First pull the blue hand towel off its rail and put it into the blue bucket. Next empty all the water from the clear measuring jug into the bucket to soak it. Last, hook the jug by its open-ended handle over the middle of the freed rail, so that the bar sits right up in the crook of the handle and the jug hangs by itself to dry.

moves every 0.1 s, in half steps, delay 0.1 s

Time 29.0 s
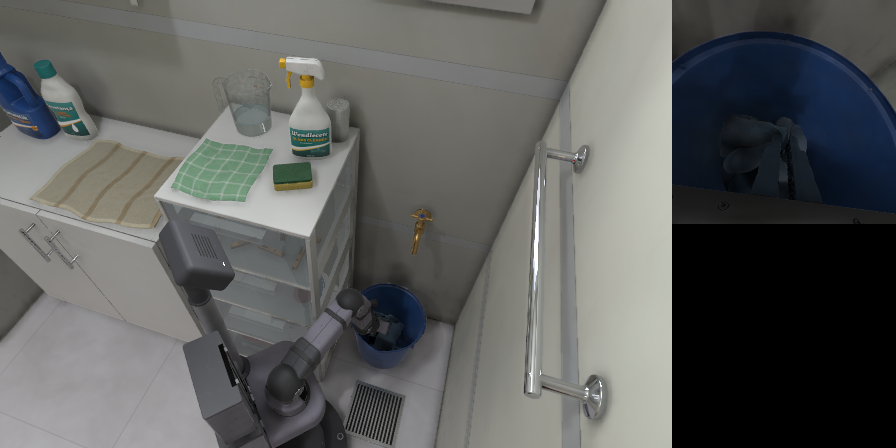C550 R556921467541579545585484450010e512792417

hold
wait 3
R500500500500502500507
hold
R500500500500500500520
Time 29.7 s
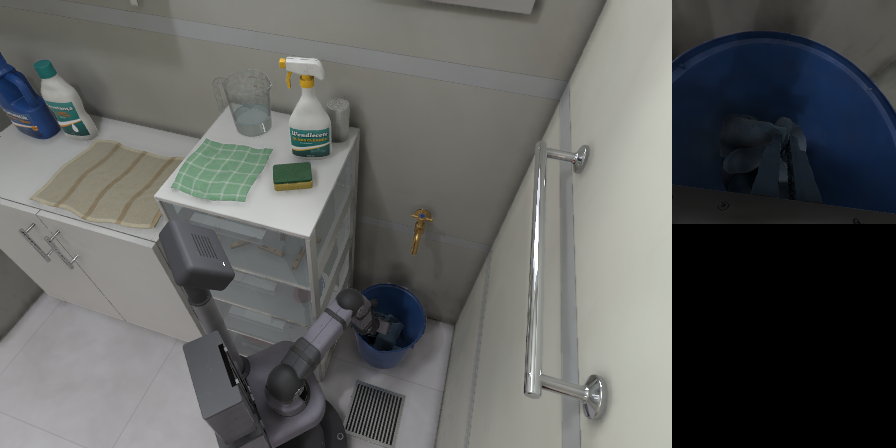C550 R556921467541579545585484450011e512792417

hold
R500494500500500500528
R498482502
R496458499500498500513
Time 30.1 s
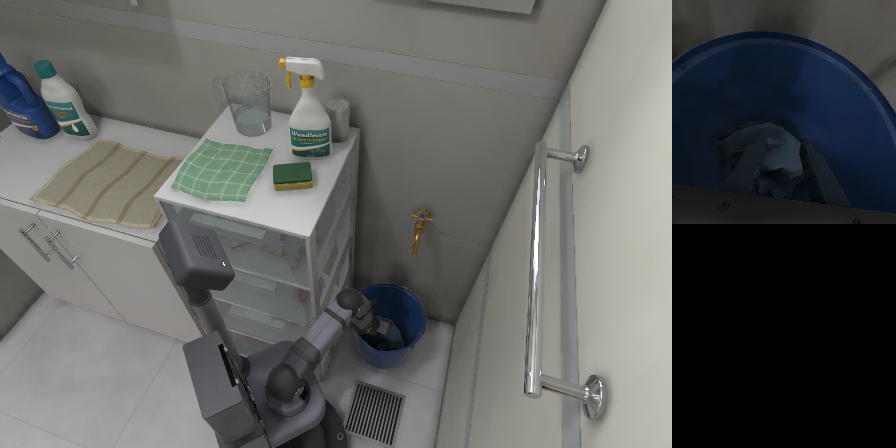C550 R556921467541579545585484450059e512792417

R495426495
R497400493502500500509
R501392494502498498500
R505392495501496496506
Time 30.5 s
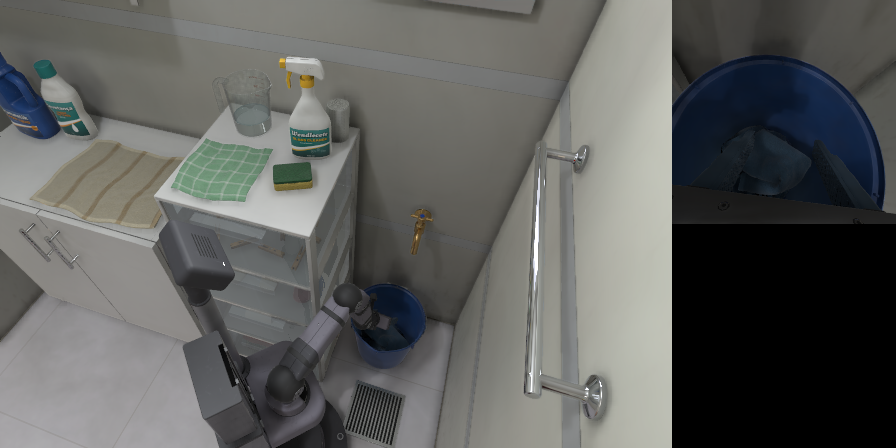C550 R555906466541579546586484451081e509778414

R507390497499496496500
R506390501499496496506
R504392503501494494500
R502390502501494494505
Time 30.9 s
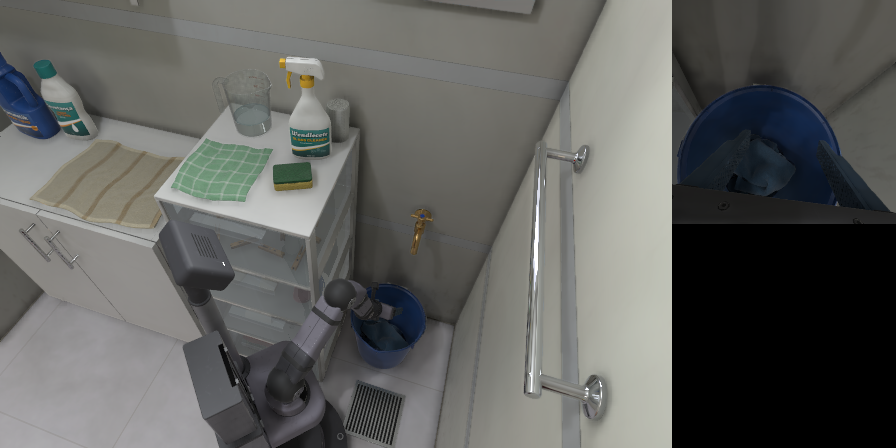C550 R556882465542577547586481453093e503759405

R498390502501496496500
R493388503501496496506
R487392504500494498500
R485392504500494498506
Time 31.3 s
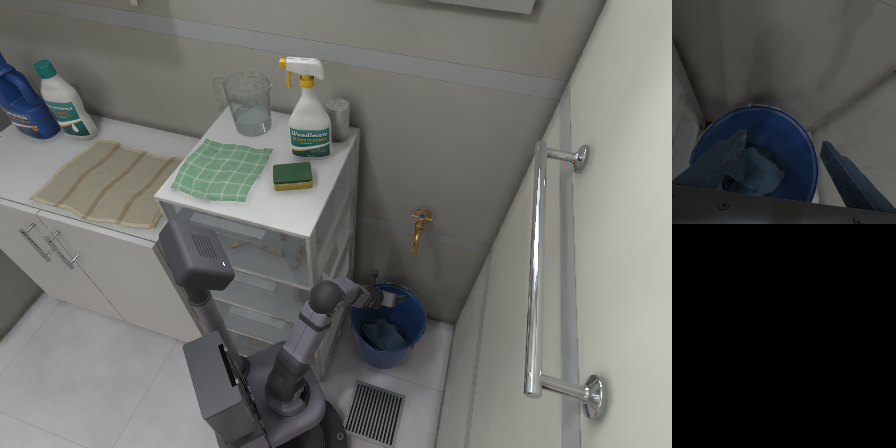C550 R555858466543575549587478456104e494745394

R483394504500494498500
R479394505502492498506
R477394507502492498500
R475392506502492500506
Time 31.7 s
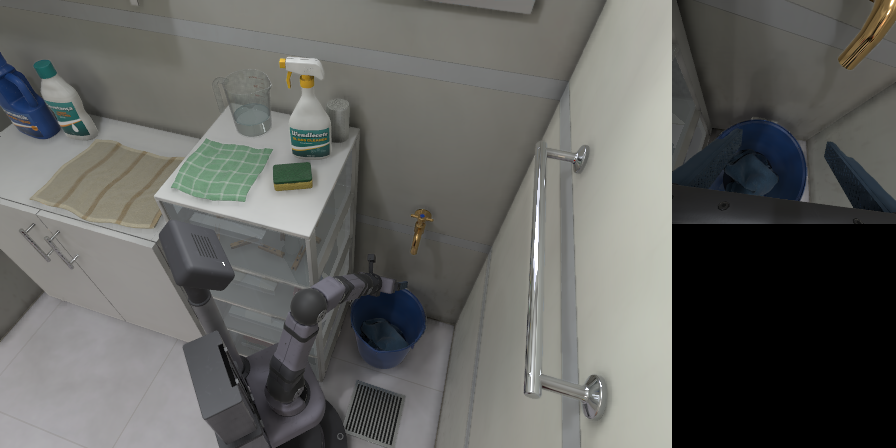C550 R551835466542574552589477461116e483736382

R475394504502492500500
R475400504504490501504
R477414503504492501500
R484436502502494500500
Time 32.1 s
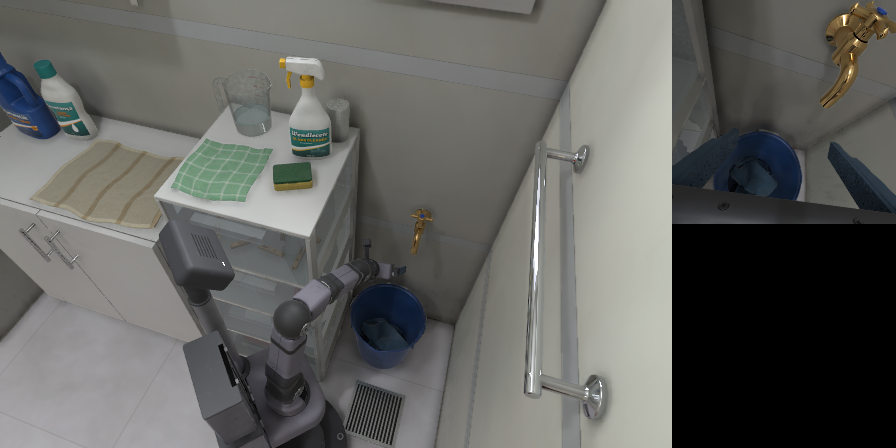C550 R546812467538573557592478466126e474731372

R490458500500496500500
R496476501
R498490500500498500500
hold
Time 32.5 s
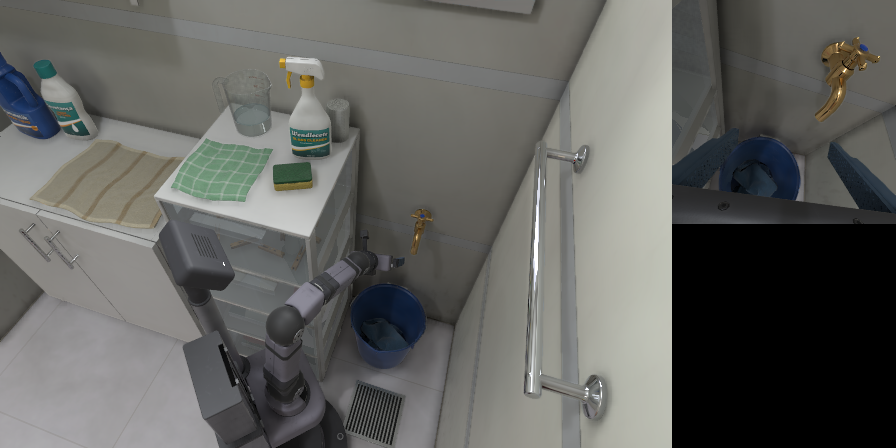C550 R543801467537573558593478469126e471731368

hold
hold
hold
R500496500e500494500
R500486500e500486500
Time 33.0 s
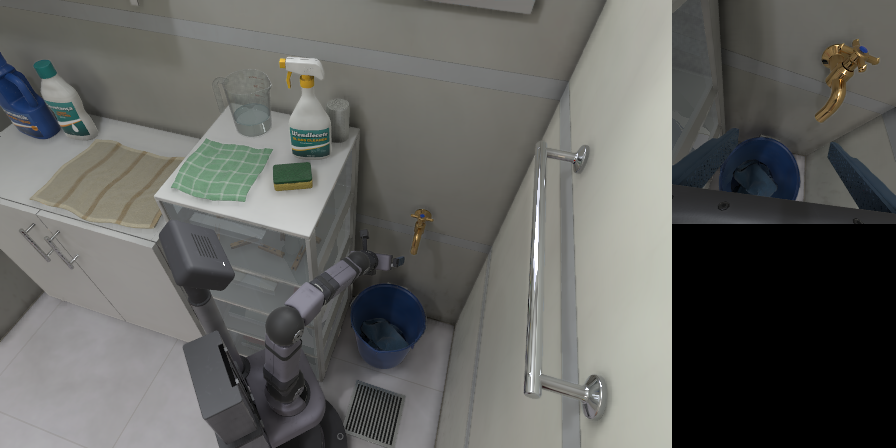C550 R543801467536573559593478470126e471731368

R500478500e500476500
R502472500e500470500
R500466500e500464500
R500460500e500460500
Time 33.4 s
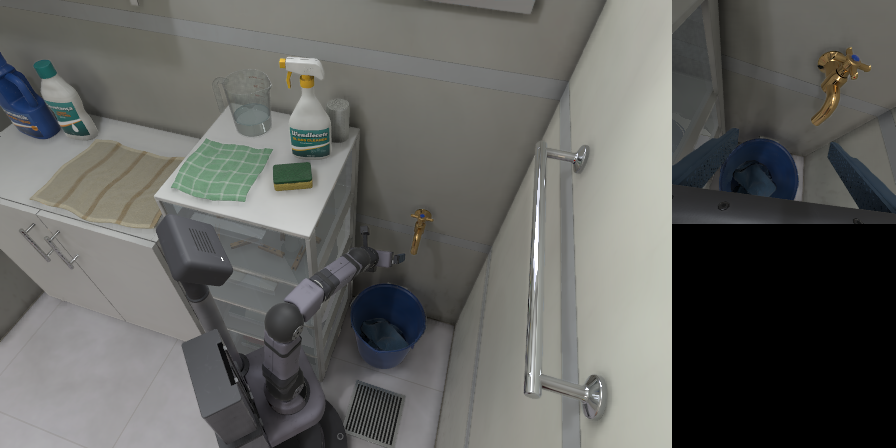C550 R543796467536573559593478470126e471726368

R500452502e498456498
R500446500e498456498
R500448500e498456498
R500458500e500458500
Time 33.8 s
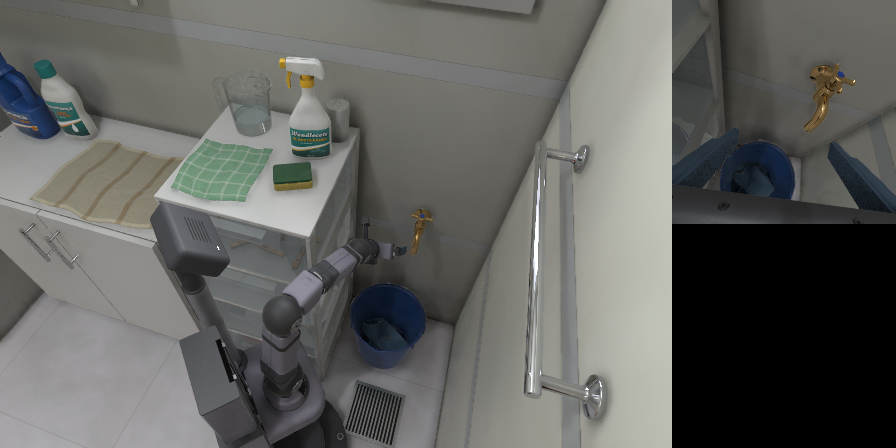C550 R543785467536573559593478470126e471717368

R500462500e500458500
R500460500e500458500
R500458500e500458500
R500458500e500458500
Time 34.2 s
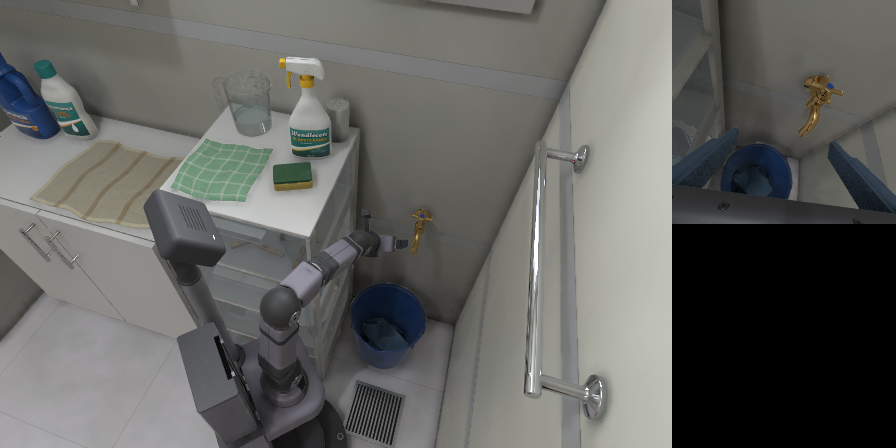C550 R543776467536573559593478470126e471708368

R500456500e500458500
R500458500e500458500
R500458500e500458500
R500458500e500458500
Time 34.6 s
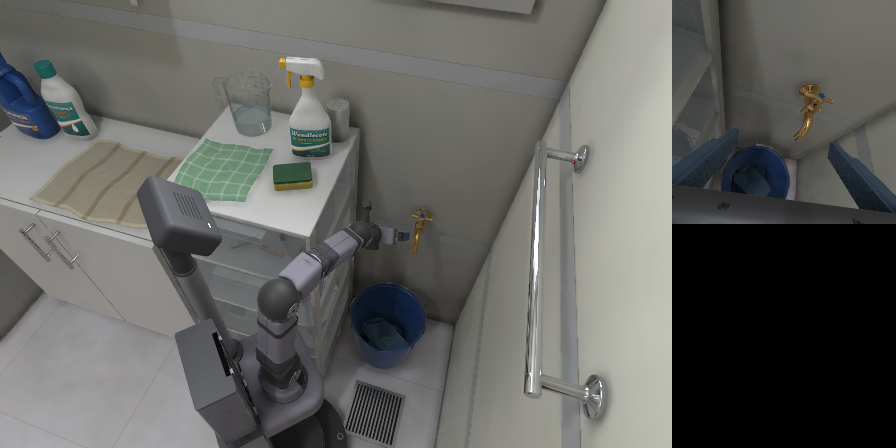C550 R543767467536573559593478470126e471699368

R500460500e500458500
R500458500e500458500
R500458500e500458500
R500458500e500458500
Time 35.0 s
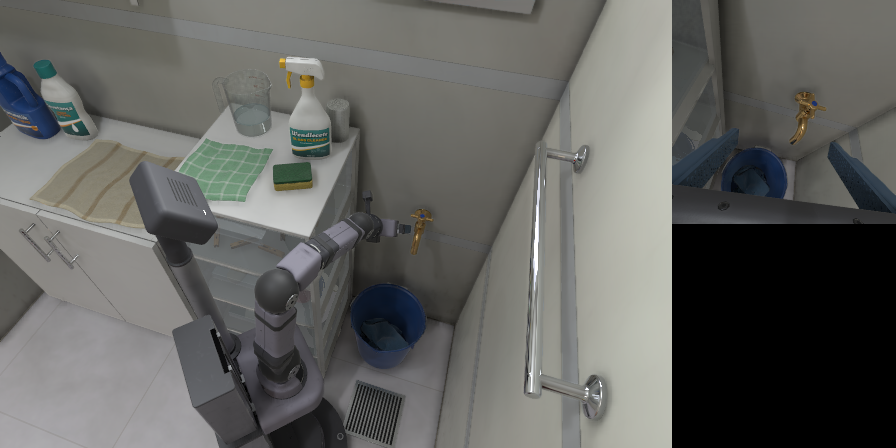C550 R543758467536573559593478470126e471690368

R500458500e500458500
R500458500e500458500
R500460500e500458500
R500460500e500458500
